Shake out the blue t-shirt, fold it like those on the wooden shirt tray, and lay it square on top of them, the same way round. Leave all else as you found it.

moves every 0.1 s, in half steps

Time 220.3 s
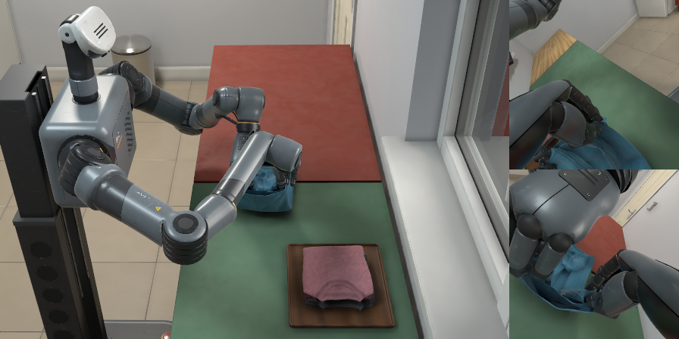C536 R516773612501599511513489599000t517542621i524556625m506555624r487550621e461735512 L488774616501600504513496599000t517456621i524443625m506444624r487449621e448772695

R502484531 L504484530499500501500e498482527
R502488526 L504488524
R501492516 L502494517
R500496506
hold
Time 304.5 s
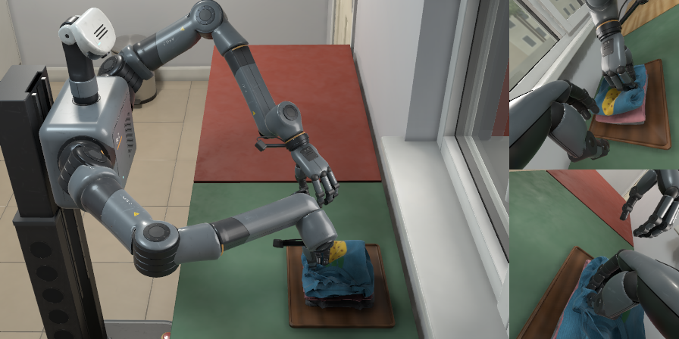C536 R533790549505600499513500599000t517542621i524558624m506558624r487554621e449729497 L536770590515598489441518579045t517484623i526422625m506422625r485422621e468684677

R500486500
R500482500r500499500
R500482503
R499484501
R499490499
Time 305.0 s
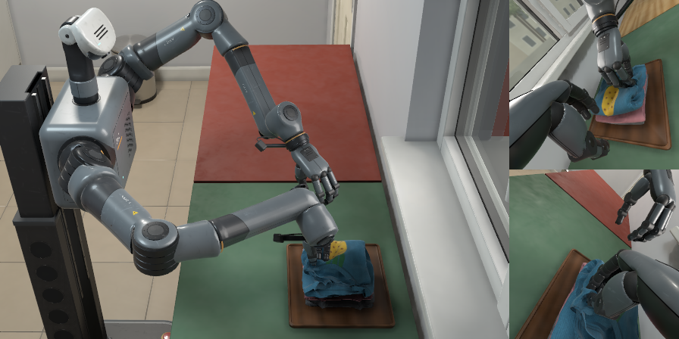C536 R533786550505600499513500599000t517542621i524557624m506557624r487553621e449728497 L536770590515598489441518579045t517484623i526422625m506422625r485422621e468684677

R500496497
R499500493
R497500489
R497500489
R499500490
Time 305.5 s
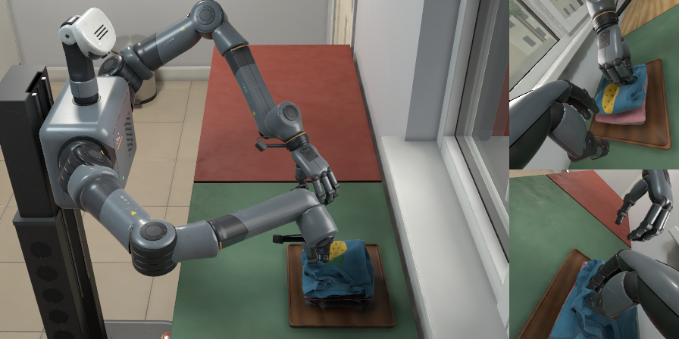C536 R533785547505600499513500599000t517542621i524557624m506557624r487553621e448728496 L536770590515598489441518579045t517484623i526422625m506422625r485422621e468684677

hold
hold
R500498500
hold
hold
hold
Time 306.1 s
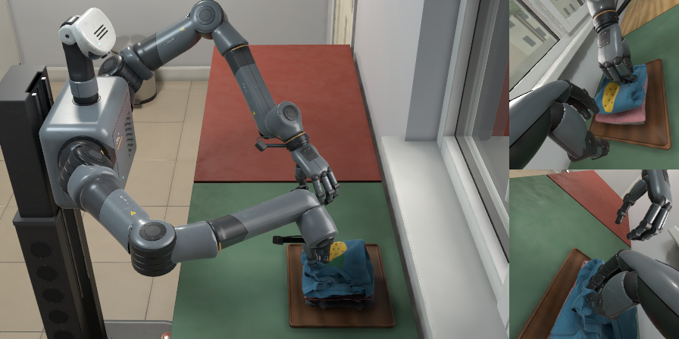C536 R533785547505600499513500599000t517542621i524557624m506557624r487553621e448728496 L536770590515598489441518579045t517484623i526422625m506422625r485422621e468684677

R500504500
R499508501
R499512501
R499512501
R500512500
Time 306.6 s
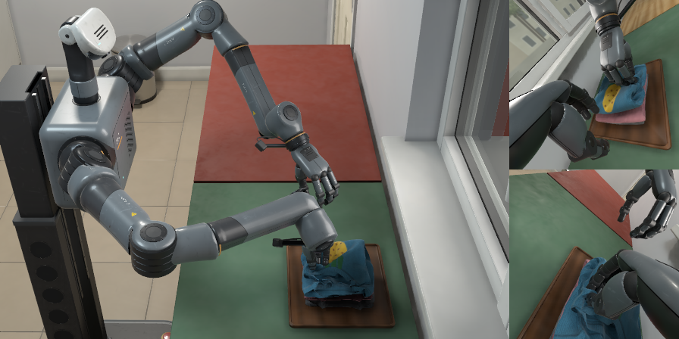C536 R533788547505600499513500599000t517542621i524557624m506557624r487553621e448728496 L536770590515598489441518579045t517484623i526422625m506422625r485422621e468684677

R500510500
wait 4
R499502501
hold
hold
hold
R499502499t502517493i499488495m500494498
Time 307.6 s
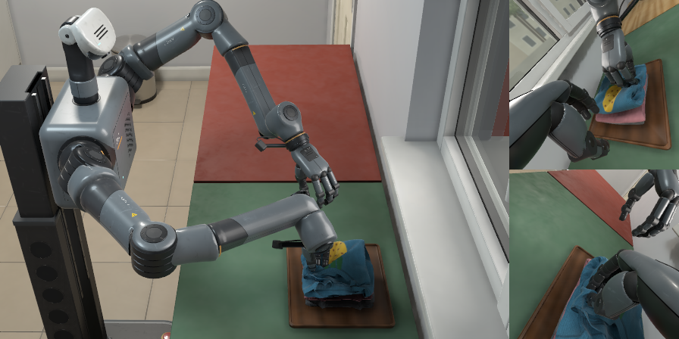C536 R533789547505600499513500599000t517542621i524557624m506557624r487553621e448729496 L536770590515598489441518579045t517484623i526422625m506422625r485422621e468684677

R499502496t501507498i500494498m500498499r500503500
R499502496t500494502i500502500m500503500r499508500
R500502494t500491502i500503500m500503500
Rt500486502i501507500m500507500r499508500
R499500496t500490502i500505501m500503501r500503500
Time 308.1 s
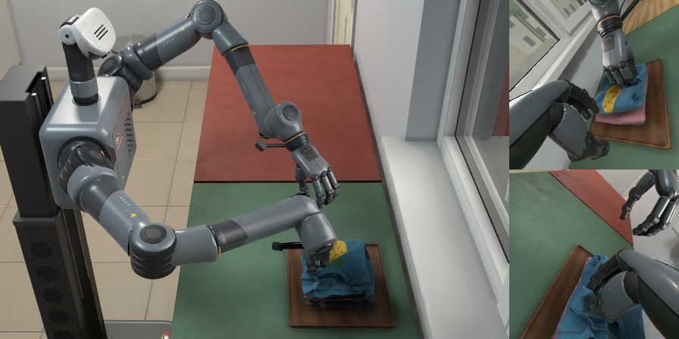C536 R533789546505600499513500599010t517534623i525561624m506561624r486561621e447729496 L536770590515598489441518579045t517484623i526422625m506422625r485422621e468684677

R499500496t500488501i501508501m500506501r500505500
R500500494t500495500m500503500r500503500e499492499
Rt500497500i501508500m500505500r500505500
R500500497t500501500i500504500m500503500r500502500
R499500496t500498500i501506499m500504500r500504500
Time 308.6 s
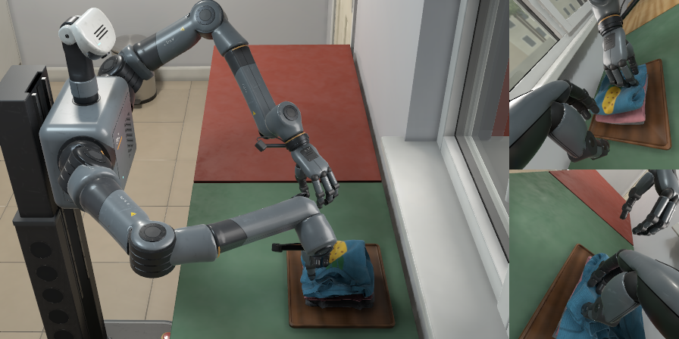C536 R533789545505600499513500599027t517525624i526570625m506567625r486567621e447728496 L536770590515598489441518579045t517484623i526422625m506422625r485422621e468684677

R500500494
R499500496t500496500i501506499m500505500r500505500
R499500496m500503500r500503500
Rt500496500i500505500m500504500r500504500
R499500496t500496500i500502501m500503500
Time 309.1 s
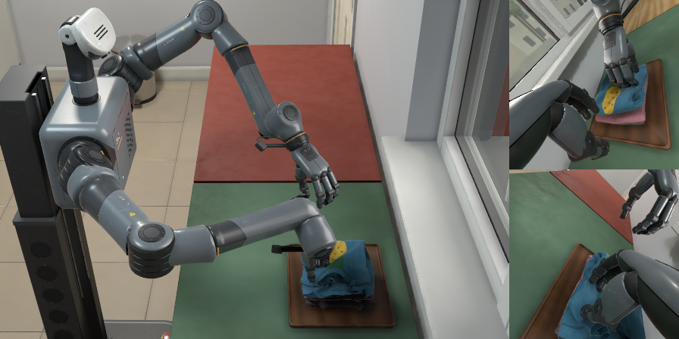C536 R532789544505600499513500599035t517522624i526576624m506572624r485572621e447728496 L536770590515598489441518579045t517484623i526422625m506422625r485422621e468684677

R499500496t500495500i500500501m500504500r500504500
R500500494
Rt500495500i500501500m500505500r500504500
R499502496m500503500
hold
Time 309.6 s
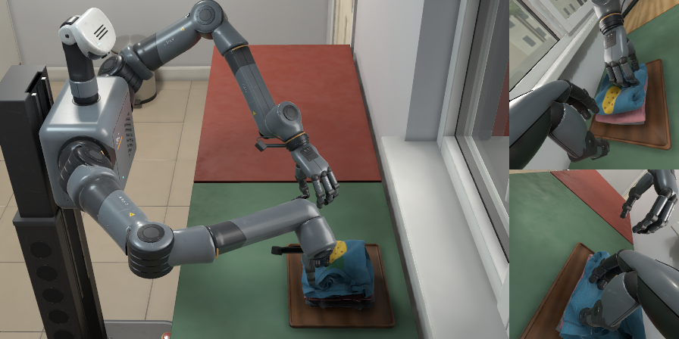C536 R532789542505600499513500599045t517516624i526578625m506577624r485577621e446728495 L536770590515598489441518579045t517484623i526422625m506422625r485422621e468684677

Rt500499500
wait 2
R500494500m500501501
R500488500500502500500i500499500
R500484500
R501482499500504500500
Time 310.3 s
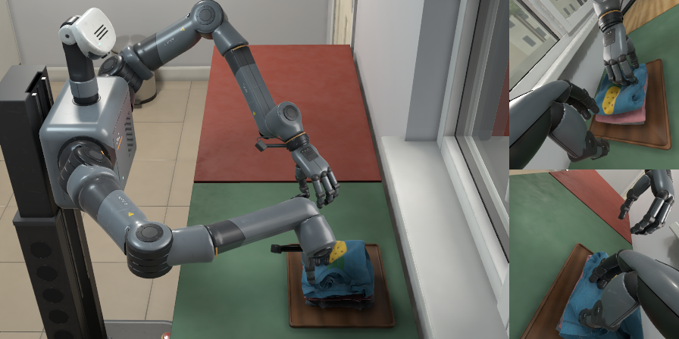C536 R532787542505600499514500599046t517516624i526578625m506579625r485578621e446727495 L536770590515598489441518579045t517484623i526422625m506422625r485422621e468684677

R500480500500504500500
R500478500500504500500m500499499
R500476500500506500500
R501474499500508500500
R502474496500514500500
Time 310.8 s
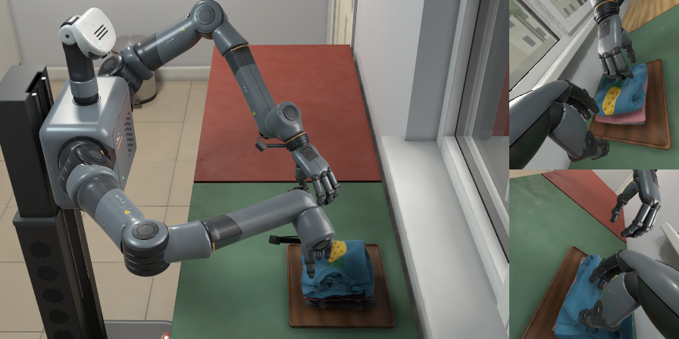C536 R532781542505600499520500598046t517516624i526578625m506578624r485578621e445725494 L536770590515598489441518579045t517484623i526422625m506422625r485422621e468684677

R500474492500520503500i500501500m500501500
R499474482498526504500
R502474470497530503500t500499500r500501500
R502476462496534504500
R502478459497534506500m500501500e475474488
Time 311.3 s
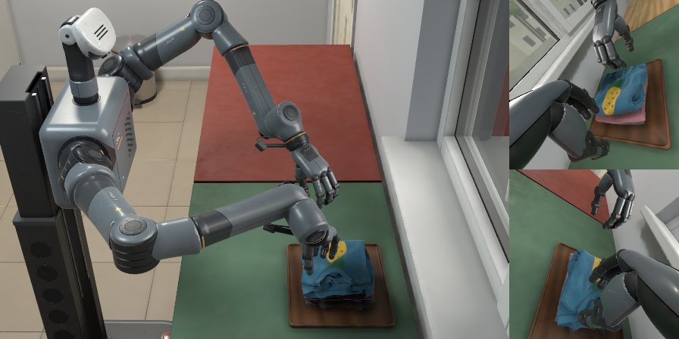C536 R533774536502600496544503590047t517515624i526579625m506578624r485579621e440720491 L536770590515598489441518579045t517484623i526422625m506422625r485422621e468684677

R504482458498534504500
R507484461497532503500
R506488463496532504500
R506490466497532506500
R505492468498532504500
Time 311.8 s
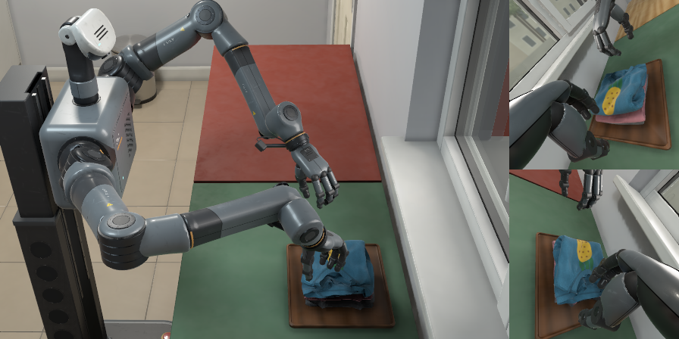C536 R534770525495600494569507572048t517515624i526579625m506579624r485579621e435716489 L536770590515598489441518579045t517484623i526422625m506422625r485422621e468684677

R505494468497532503500t500499500i500501500r500501500
R505496468497530503500
R505496470498526504500
R505496473498524504500
R506498475497524503500m500501500
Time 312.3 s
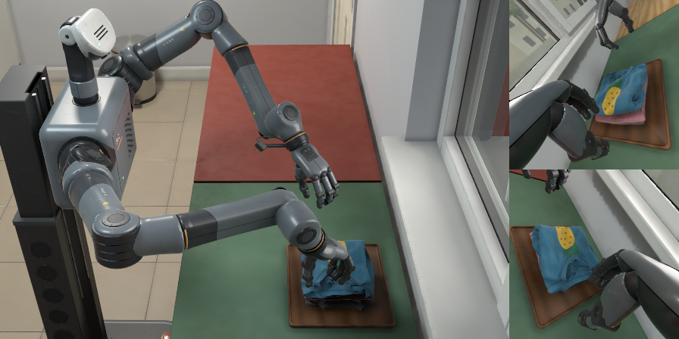C536 R535769517490599495585511551049t517514624i527579625m506579624r484580621e433714488 L536770590515598489441518579045t517484623i526422625m506422625r485422621e468684677

R505498476497522503500
R503498480497520503500
R503498483499516501500
R502500487499512501500
R500500492
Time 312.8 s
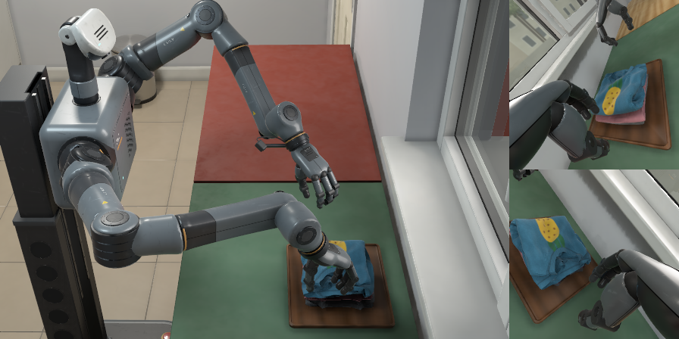C536 R536769512487599495592514536049t517514624i527579625m506580624r484580621e433714488 L536770590515598489441518579045t517484623i526422625m506422625r485422621e468684677

hold
hold
hold
Lt504498501i500496500
Lt529483499i502481499m500488502r500495501
Lt550461486i504459491m500462500r498483500
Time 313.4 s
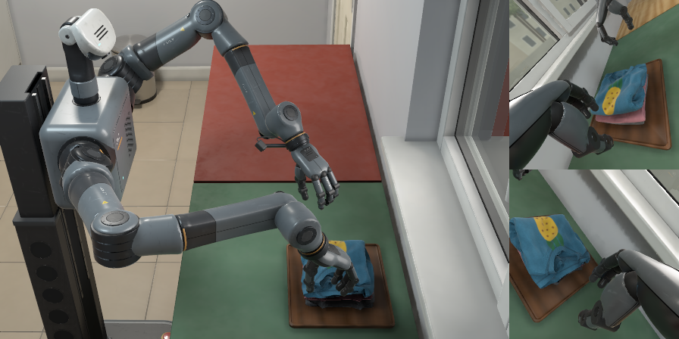C536 R536769511487599495593514535049t517514624i527579625m506580624r484580621e433714488 L536770590515598489441518579047t534477625i527411625m506415626r484419622e468684677

Lt549442469i506444476m500441488r496453491
Lt521433456i505455474m500442477r495449483
Lt492446463i503478483m500462477r496456477
Lt485469478i501494494
Li500497496m500494494r499489490
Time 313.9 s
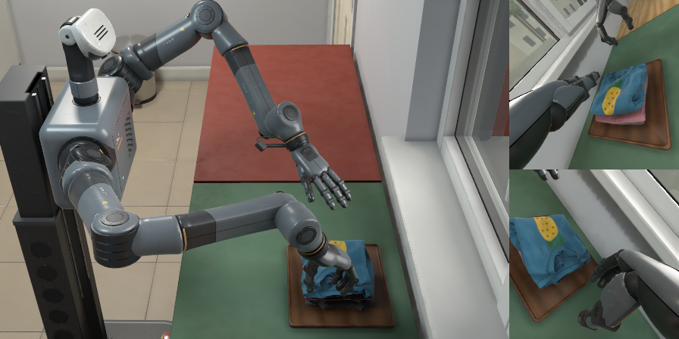C536 R536769511487599495593514535049t517514624i527579625m506580624r484580621e433714488 L536770590515598489441518579029t563400576i533360600m506349603r478359600e468684677

Lt493496497
L500502497499498499500t496498499r500498498
L500508492499494499500r500499499
L500514486497490497500
L500514480496488496500
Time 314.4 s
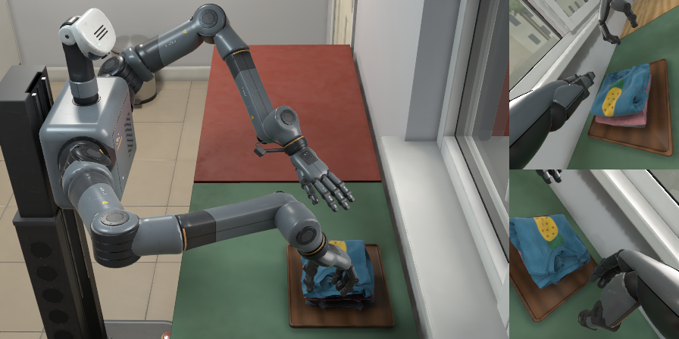C536 R536769511487599495593514535049t517514624i527579625m506580624r484580621e433714488 L536772588517598488437520575028t558397574i533358597m506347602r478356597e469688679

L502516479494486494500
L502518476493484493500
L503522475493482493500
L502522473492482491500
L503522472490480493500
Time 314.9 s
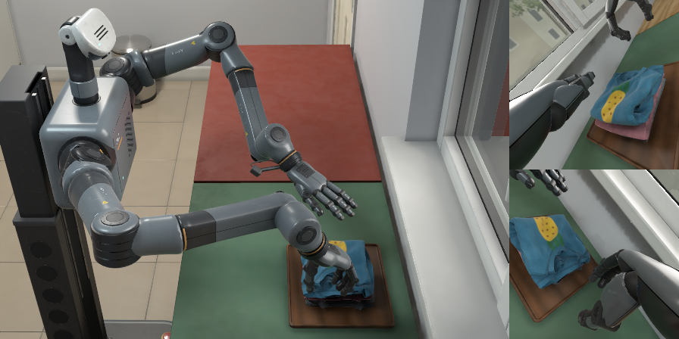C536 R536769511487599495593514535049t517514624i527579625m506580624r484580621e433714488 L537777581525596485428529563028t558397574i533358597m506347602r478356597e474702680

L503524472490478493500
L502524470490478490500
L503524472490476490500
L503524475490476490500
L503522475490476490500
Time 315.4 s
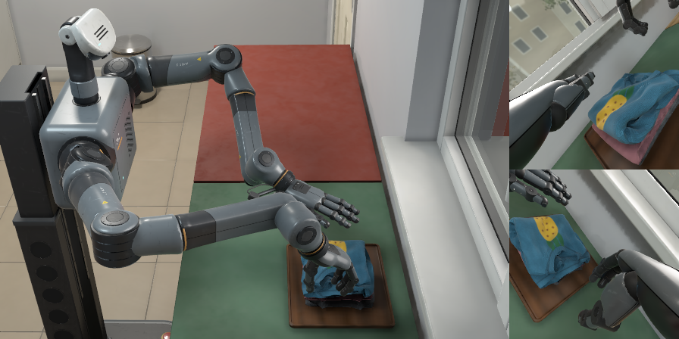C536 R536769511487599495593514535049t517514624i527579625m506580624r484580621e433714488 L539784574536592484418540542028t558397574i533358597m506347602r478356597e478716675

Re500498500 L503522475492476491500e507536461
L503520477495480491500
L505520479497482491500
R500500500 L506520480497484491500
L505518482497486491500
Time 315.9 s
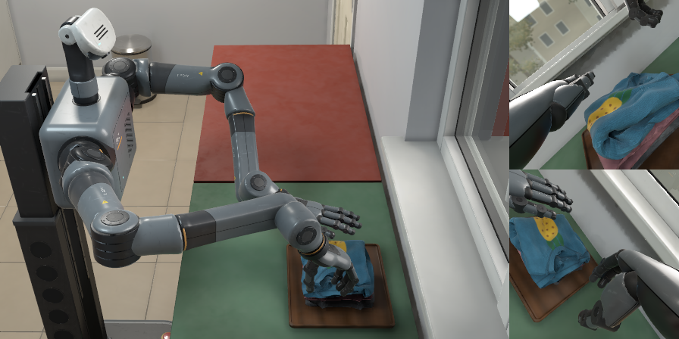C536 R536769511487599495593514535049t517514624i527579625m506580624r484580621e433713488 L541789568546588487416547525028t558397574i533358597m506347602r478356597e479725664

L505516485499488493500
L506514486499488493500
L507512487499488493500
L504512490500490494500
L503510492499490496500
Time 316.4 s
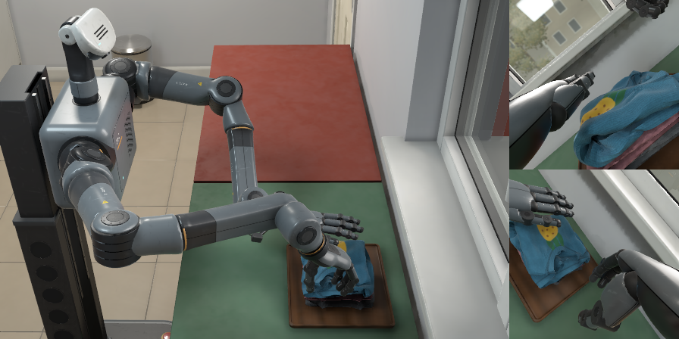C536 R536769511487599495593514535049t517514624i527579625m506580624r484580621e433713488 L543792565551585491416552515028t558397574i533358597m506347602r478356597e478731656

L504508493499492496500
L503506494499494496500
L503504497500494497500
hold
hold
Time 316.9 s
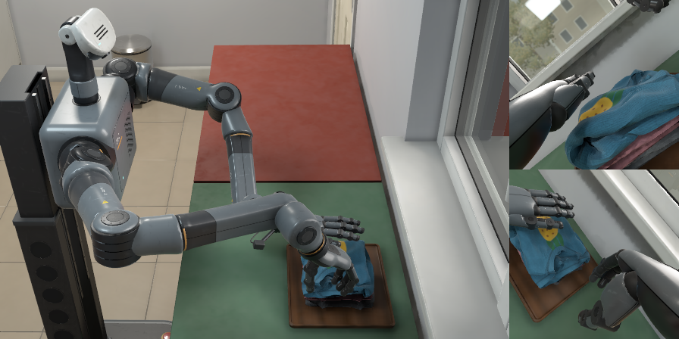C536 R536769511487599495593514535049t517514624i527579625m506580624r484580621e433713488 L543794564554584493417554511028t558397574i533358597m506347602r478356597e477734652

hold
L499504501
L499508501e500498497
L499512499
L499514499
L499518501
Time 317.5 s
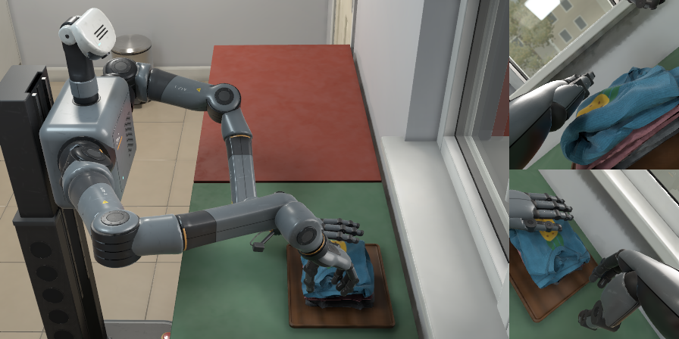C536 R536769511487599495593514535049t517514624i527579625m506580624r484580621e433713488 L543796564554584493417554511028t558397574i533358597m506347602r478356597e477735651

L500520503
L499520501
L497520500
L499520501
L499520501
